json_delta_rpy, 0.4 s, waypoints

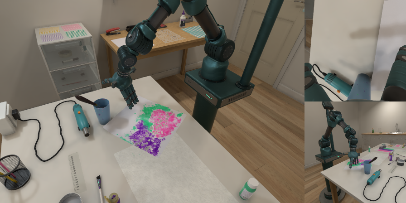R 628 -63 73, 16 -26 -95, -49 82 -30, 126, tips 0 -102 125, 35 98 133, 12 100 132, -12 97 134, -35 102 129. Camera 860 700 667, -38 -67 -63, -87 49 2

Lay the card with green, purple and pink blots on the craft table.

{"arm": {"position": {"x": 9.4, "y": -14.8, "z": -37.0}, "rotation": {"roll": 4.3, "pitch": 2.6, "yaw": 0.1}, "thumb": {"thumb_x": 0.0, "thumb_y": -1.4, "thumb_z": -0.3}, "index": {"index_x": 0.0, "index_y": 4.5, "index_z": -4.6}, "middle": {"middle_x": 0.0, "middle_y": 3.0, "middle_z": -2.8}, "ring": {"ring_x": 0.0, "ring_y": 4.6, "ring_z": -5.5}, "little": {"little_x": 0.0, "little_y": 0.0, "little_z": 0.2}}}
